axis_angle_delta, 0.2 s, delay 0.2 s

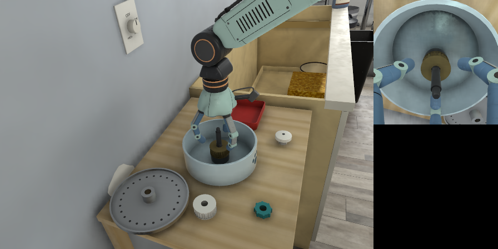R 470 4 924, 0 1 -100, -4 100 1, 72, tips 0 -43 146, 39 22 147, -38 22 146. Base. Camera 186 500 1373, 51 -65 -57, -83 -54 -13

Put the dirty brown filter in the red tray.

position: 0.0 0.0 -2.8; rotation: -0.09 -1.00 0.01 0.2; gripper: 5.7; thumb: 0.0 0.8 0.0; index: -0.7 -0.4 0.0; middle: 0.6 -0.3 0.0
base: 0.0 0.0 0.0
